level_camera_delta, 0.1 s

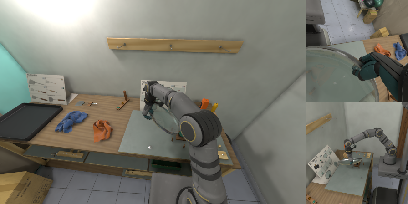R -6 512 434, 43 88 18, -82 47 -33, 0, tips 14 40 102, 20 52 104, 4 51 104. Base. Camera 747, 0 67 75, 100 0 0

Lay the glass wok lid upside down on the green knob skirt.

R515499499501521498500t503521487i498487495m501487494
